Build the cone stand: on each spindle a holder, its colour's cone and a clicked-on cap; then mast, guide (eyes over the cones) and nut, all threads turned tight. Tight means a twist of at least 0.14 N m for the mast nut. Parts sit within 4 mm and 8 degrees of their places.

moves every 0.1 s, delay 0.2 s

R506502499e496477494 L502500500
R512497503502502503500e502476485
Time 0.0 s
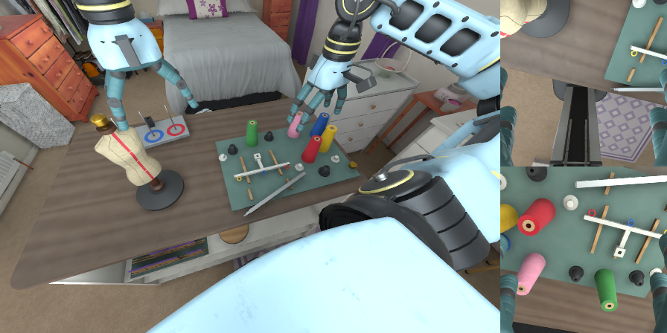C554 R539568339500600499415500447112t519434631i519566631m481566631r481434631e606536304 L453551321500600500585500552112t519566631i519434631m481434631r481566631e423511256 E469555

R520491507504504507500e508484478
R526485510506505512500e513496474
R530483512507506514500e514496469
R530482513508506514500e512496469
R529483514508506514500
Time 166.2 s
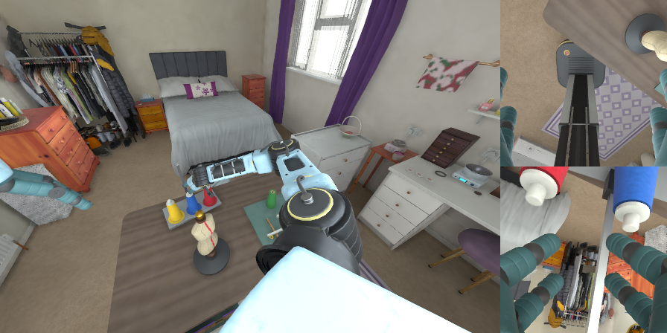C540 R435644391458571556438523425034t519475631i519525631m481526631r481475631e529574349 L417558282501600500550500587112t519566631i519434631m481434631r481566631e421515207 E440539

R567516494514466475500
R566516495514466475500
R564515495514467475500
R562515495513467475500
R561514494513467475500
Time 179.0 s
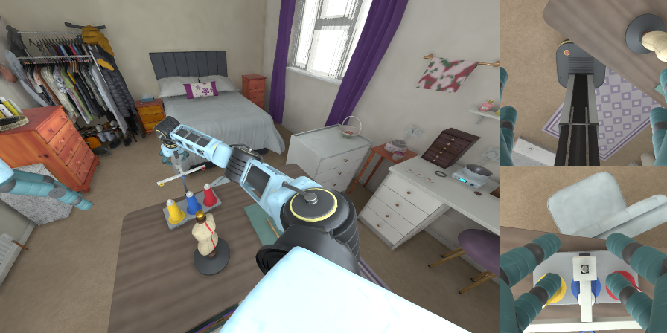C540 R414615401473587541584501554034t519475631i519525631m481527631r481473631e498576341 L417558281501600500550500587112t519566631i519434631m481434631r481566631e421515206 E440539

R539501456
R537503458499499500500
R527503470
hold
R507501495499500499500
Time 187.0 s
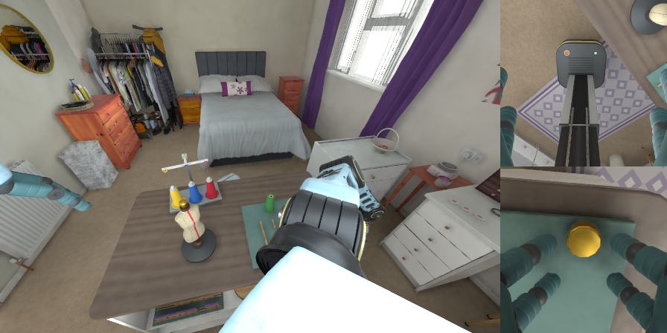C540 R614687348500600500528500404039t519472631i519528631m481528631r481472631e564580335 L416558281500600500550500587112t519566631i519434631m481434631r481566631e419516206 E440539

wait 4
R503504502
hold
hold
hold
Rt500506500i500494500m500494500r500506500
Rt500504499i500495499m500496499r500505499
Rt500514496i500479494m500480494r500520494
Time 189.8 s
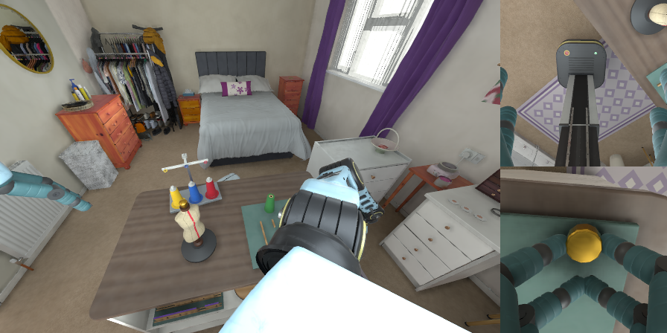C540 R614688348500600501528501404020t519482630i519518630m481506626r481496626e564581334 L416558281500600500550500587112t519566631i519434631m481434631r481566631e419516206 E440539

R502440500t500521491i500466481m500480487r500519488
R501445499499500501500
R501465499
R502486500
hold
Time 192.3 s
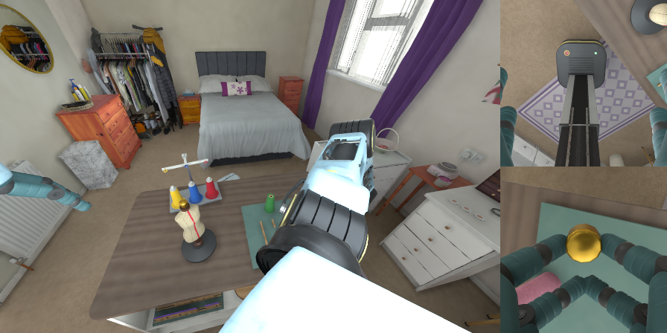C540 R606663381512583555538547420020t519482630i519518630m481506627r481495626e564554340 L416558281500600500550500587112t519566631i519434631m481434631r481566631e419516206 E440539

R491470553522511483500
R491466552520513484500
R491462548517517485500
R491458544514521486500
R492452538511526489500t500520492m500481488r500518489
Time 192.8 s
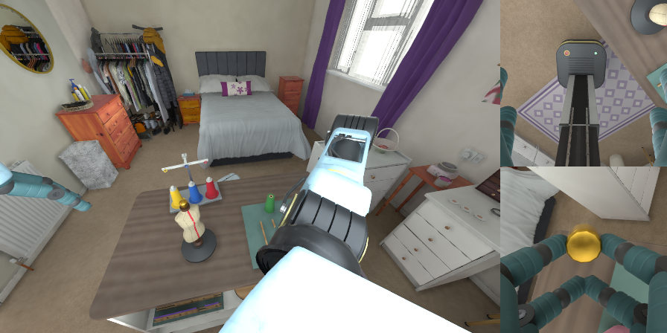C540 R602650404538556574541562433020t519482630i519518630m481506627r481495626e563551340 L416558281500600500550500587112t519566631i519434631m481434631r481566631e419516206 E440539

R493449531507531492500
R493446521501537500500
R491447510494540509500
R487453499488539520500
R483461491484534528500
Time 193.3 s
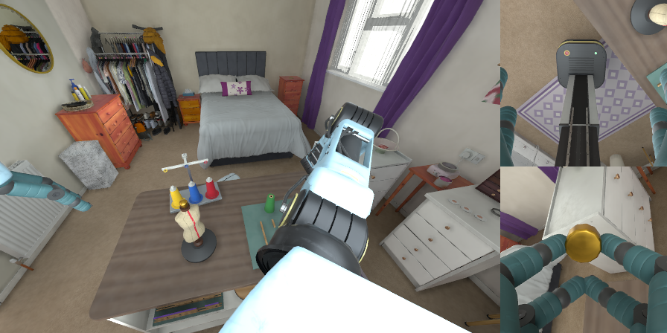C540 R598628418572541556519566427020t519482630i519518630m481506627r481495626e561546340 L416558281500600500550500587112t519566631i519434631m481434631r481566631e419516206 E440539

R479469485483526536500i500467482m500481489
R477474483483519541500
R474477482485513546500
R473479483487508548500
R472479484490503549500
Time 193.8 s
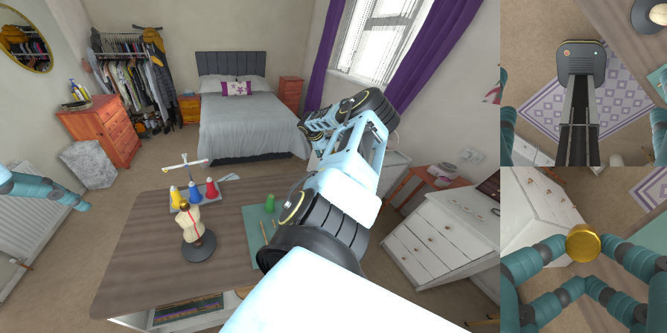C540 R589613412560579513461542418020t519482630i519518630m481506627r481495626e564538336 L416558281500600500550500587112t519566631i519434631m481434631r481566631e420516206 E440539

R474480486493499547500t500520492i500468483m500482489r500517490
R481486490496498534500
hold
hold
R502503500499500502500
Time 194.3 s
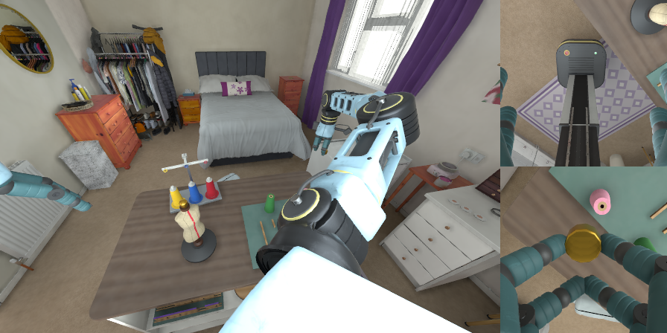C540 R576604406503600501445503416020t519482630i519518630m481506627r481495626e571539331 L416558281500600500550500587112t519566631i519434631m481434631r481566631e419516206 E440539

hold
Rt500519492
hold
Rt500519493m500483490
hold
R503502502
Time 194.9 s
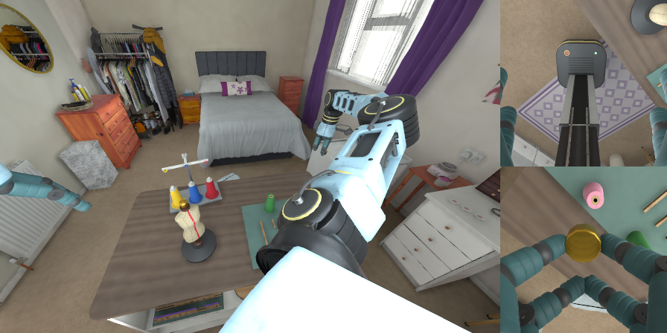C540 R576605406499600501446500416020t519482630i519518630m481506627r481495626e572540330 L416558281500600500550500587112t519566631i519434631m481434631r481566631e419516206 E440539

hold
Ri500470484r500516491
hold
Rt500518493i500471485m500484491r500515491
hold
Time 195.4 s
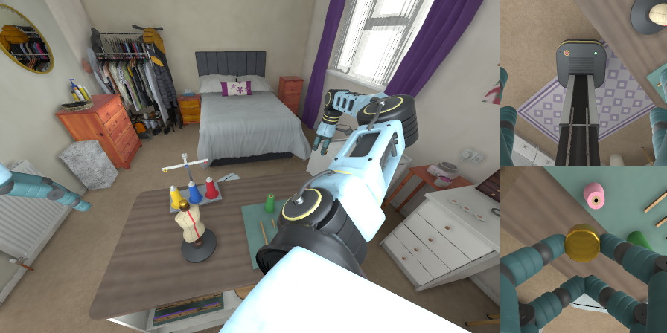C540 R576605406500600500445500416020t519481630i519517630m481506627r481495626e572540330 L416558281500600500550500587112t519566631i519434631m481434631r481566631e419516206 E440539

hold
B502500504
Ri500472486m500485492r500514492 B506499517
B513497534
B520496551
B525495563
B527495569
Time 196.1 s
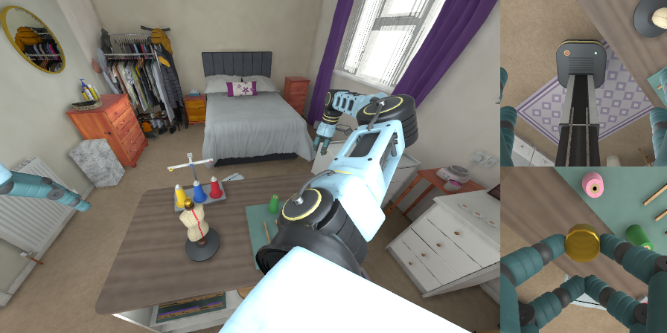C540 R575605406499600501445500416020t518481630i519518630m481506627r481495626e570540331 L415558282500600500550500587112t519566631i519434631m481434631r481566631e418516207 E440539

B527495568
B524496562
B519497550
R506494487501500500500 B512498534
hold
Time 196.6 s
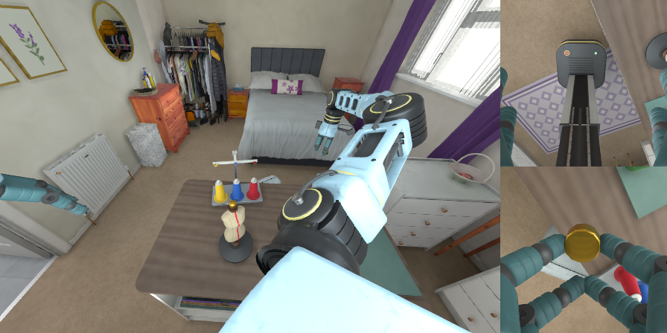C541 R578606402500600499445499416020t518481630i519518630m481506627r481495626e576537320 L417558277501600499550501587112t519566631i519434631m481434631r481566631e421514195 E440539

L505501501 B501500504
B501500501
B502499503
B502499505
B503499507
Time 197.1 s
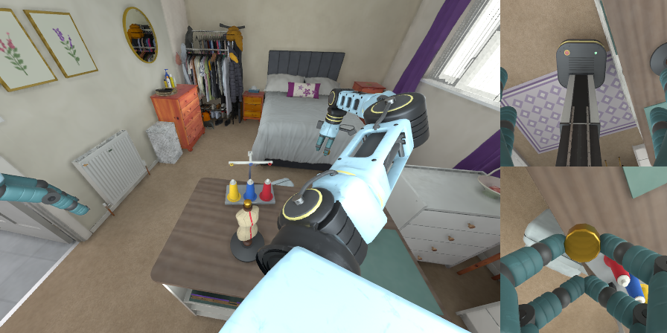C540 R578605403500600500445500416020t518481630i519518630m481506627r481495626e575538324 L418557278500600500550500587112t519566631i519434631m481434631r481566631e420514199 E440539

B504499509
B504499510
L503501498 B504499511
B505499513
B505499514
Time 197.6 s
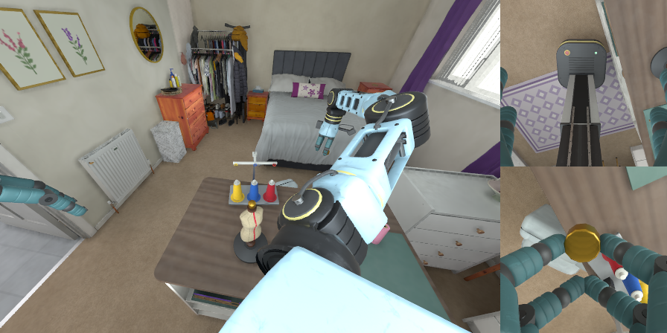C540 R578604403500600500445500416020t518481630i519518630m481506627r481495626e575537324 L417558278500600500550500587112t519566631i519434631m481434631r481566631e420514199 E440539

B506499515
B506499516
B507499517
B506498517
B507498518
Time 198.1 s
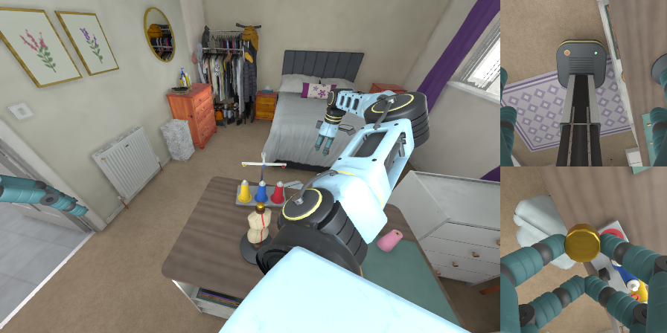C540 R577605402500600500445500416020t518481630i519518630m481506627r481495626e575537324 L417558278500600500550500587112t519566631i519434631m481434631r481566631e419514198 E440539

B507498518
B507499519
B507499519
B507498519
B508498519
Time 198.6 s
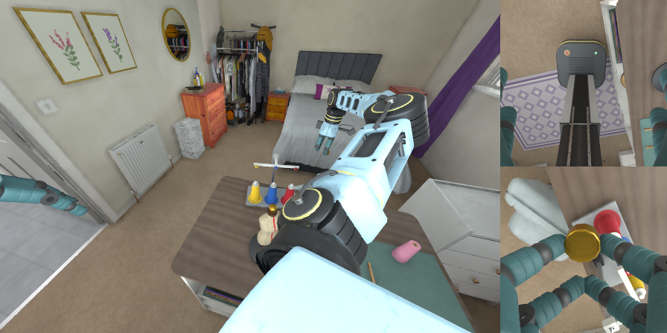C540 R578605402500600500445500416020t518481630i519518630m481506627r481495626e575537324 L417558278500600500550500587112t519566631i519434631m481434631r481566631e420514198 E440539

B507498518
B507499518
B507499517
B507499517
B506498516
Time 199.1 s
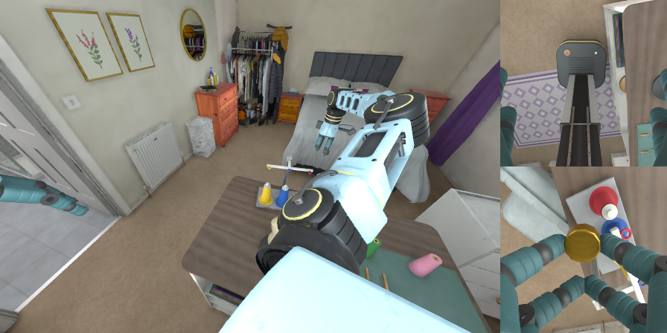C540 R578604403500600500445500416020t518481630i519518630m481506627r481495626e575537324 L417558278500600500550500587112t519566631i519434631m481434631r481566631e420514199 E440539

B505498515
B505499514
B505499512
B505499511
B504499510
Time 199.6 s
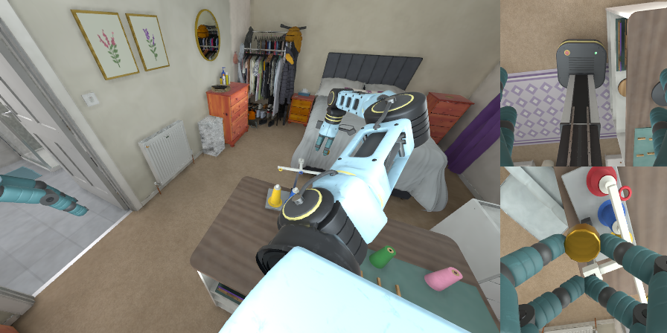C540 R578604402500600500445500416020t518481630i519518630m481506627r481495626e575537324 L417558278500600500550500587112t519566631i519434631m481434631r481566631e420514199 E440539

B503500509
B502500507
B502500505
B502499504
hold
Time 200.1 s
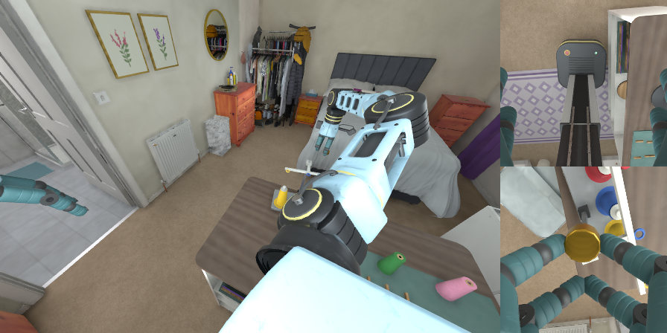C540 R578605402500600500445500416020t518481630i519518630m481506627r481495626e575537323 L417558278500600500550500587112t519566631i519434631m481434631r481566631e420514198 E440539

hold
hold
hold
hold
hold
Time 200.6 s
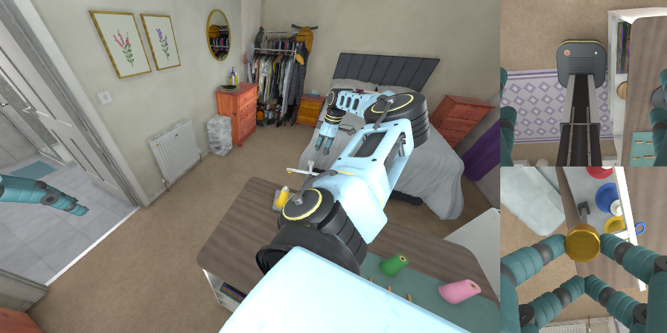C540 R578605402500600500445500416020t518481630i519518630m481506627r481495626e575537323 L417558278500600500550500587112t519566631i519434631m481434631r481566631e420514198 E440539

hold
hold
R501501497
hold
hold
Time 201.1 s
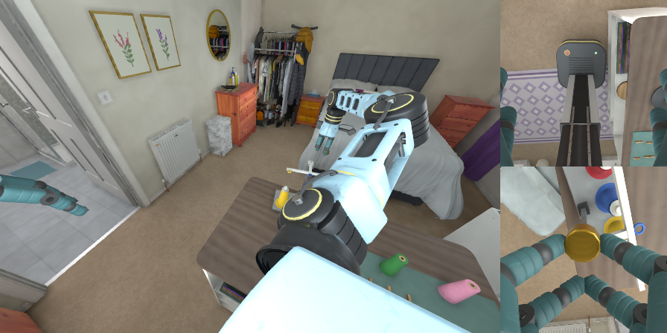C540 R578604403500600500445500416020t518481630i519518630m481506627r481495626e575537324 L417558278500600500550500587112t519566631i519434631m481434631r481566631e420514199 E440539

hold
L501501496
hold
hold
Rm500486492r500513492
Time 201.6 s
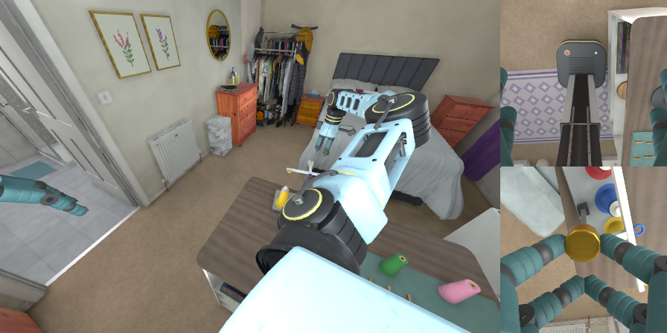C540 R578605402500600500445500416020t518481630i519518630m481506627r481495626e575537324 L417558278500600500550500587112t519566631i519434631m481434631r481566631e420514199 E440539

Rm500487492r500512492
hold
R501501497m500488492
Rr500511492
Rm500489492r500511493
Rr500510493
Rm500490493
R499500498t500520492i500469484m500487492r500513492
R492504502t500523489i500465479m500481488r500518488
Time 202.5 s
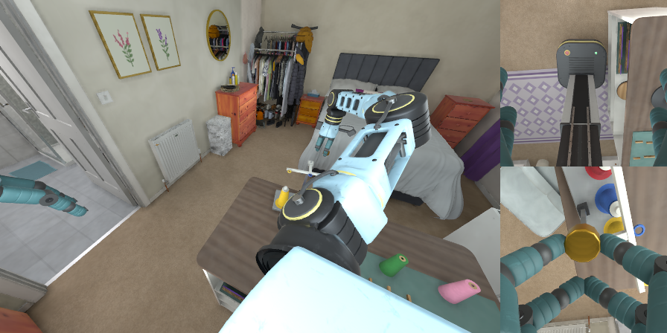C540 R578605402500600500445500416020t518481630i519518630m481506625r481495625e575537323 L417558278500600500550500587112t519566631i519434631m481434631r481566631e420514198 E440539

R483510507t500525489i500463478m500479487r500520487
R476515511i500463477r500521487
R474519512m500479487
R479522509t500524489
R486523504m500480487r500520487
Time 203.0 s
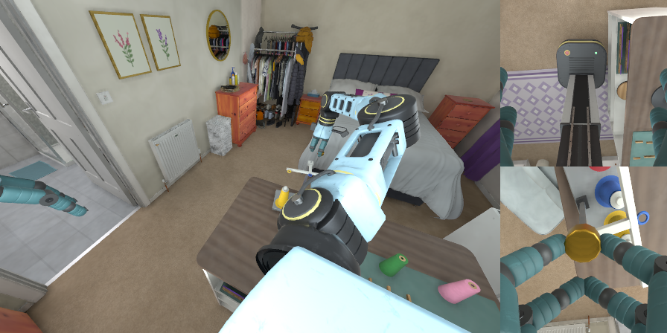C540 R572608405500600500445500416020t518482630i519517630m481505625r481495625e573539326 L417558278500600500550500587112t519566631i519434631m481434631r481566631e420514199 E440539

R494518500500500500500t500523490i500464479m500479487r500520488 L502501496
hold
Ri499465479
hold
Rt500522491i499466480m500480488r500520488
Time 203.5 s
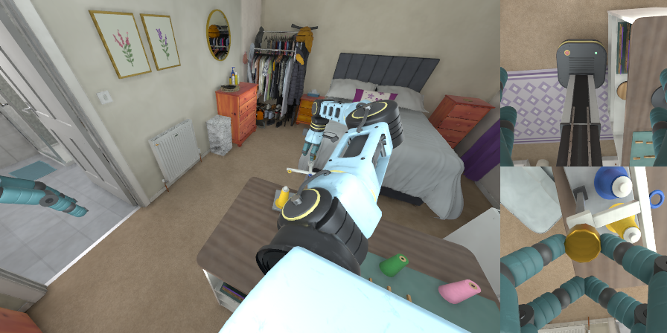C540 R567616408500600499445499417020t518482630i519517630m481506626r481495625e570543330 L417558277500600500550500587112t519566631i519434631m481434631r481566631e420514198 E440539

hold
Rt500521491i499466481r500519489
Ri499467481m500481488r500518489
R500499496i499468482m500481489
R499498495t500520492i499468483m500482490r500517490
R498497495
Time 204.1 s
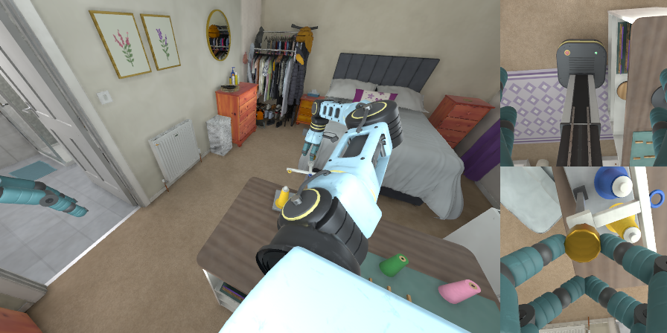C540 R567616408500600499445499417020t518481630i519517630m481506626r481496626e570543330 L417558277500600500550500587112t519566631i519434631m481434631r481566631e420514198 E440539

Ri499469483r500516490
Ri499469484m500483490r500516491
Rt500519493i499470484
Ri499470484
Ri499470485m500484491r500515491
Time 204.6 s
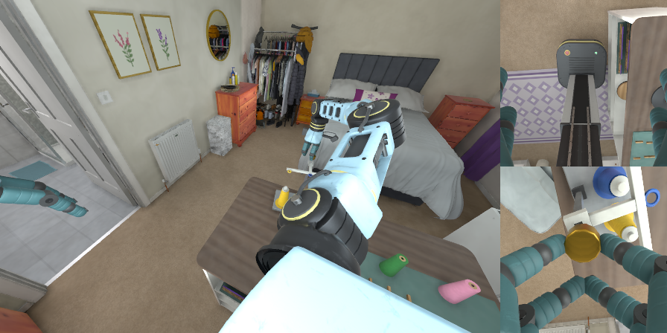C540 R567615407500600499445499417020t518481630i519518630m481506627r481495626e571542329 L417558277500600500550500587112t519566631i519434631m481434631r481566631e420514198 E440539

R501501497t501518493i499471485r500515492
R502503498i499472486m500485492r500514492
R502505498i499472486
R502506499i499472486
R502507499i499472486m500486492
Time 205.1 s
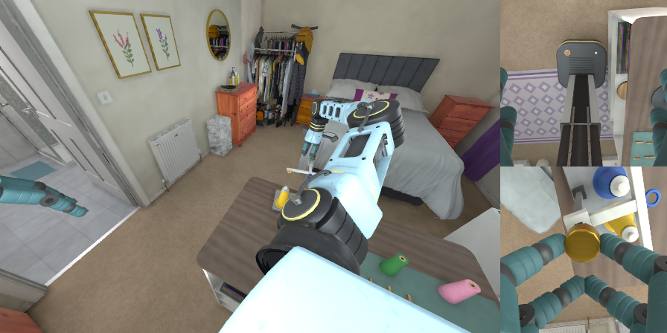C540 R567615407500600499445499417020t519481630i519518630m481506627r481495626e571542330 L417558277500600500550500587112t519566631i519434631m481434631r481566631e420514198 E440539

R502507498t499517493i499473486
R502507497
R502506497
R501506497
R501506498
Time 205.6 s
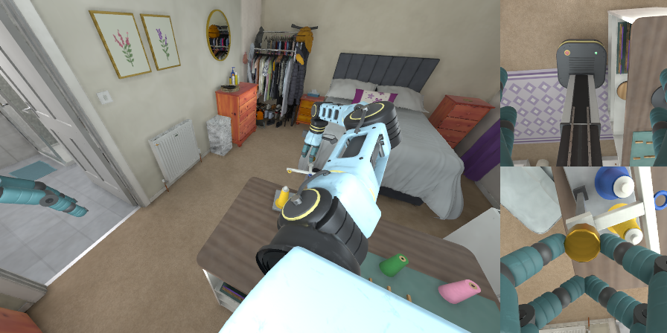C540 R567618408500600499445499417020t519481630i519518630m481506627r481495626e570544330 L417558277500600500550500587112t519566631i519434631m481434631r481566631e420514198 E440539

R500505497
hold
Rt500518494i499471486m500485492
R501501497t500518493i499470485m500484491r500515491
hold
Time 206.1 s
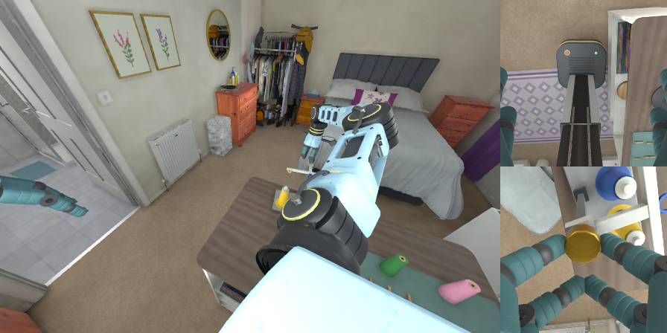C540 R568620408500600499445499417020t518482630i519518630m481506627r481495626e570545331 L417558277500600500550500587112t519566631i519434631m481434631r481566631e420514198 E440539

Ri499471485
R501501498501501500500
R502501500501518500500
R505501502500540500500
R508501503500559500500
R510502502500568500500
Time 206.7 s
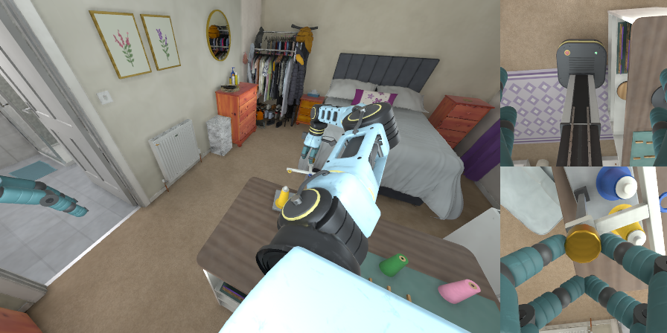C540 R568620408500600500442500419020t518482630i519518630m481506627r481495626e570545331 L417558278500600500550500587112t519566631i519434631m481434631r481566631e420514199 E440539

R511502501501571500500
R512501498501571500500i499471485m500485491r500514492
R512501496501571500500i499471485
R512501494500571500500i499471485
R511502492500571500500t501518493i499471485
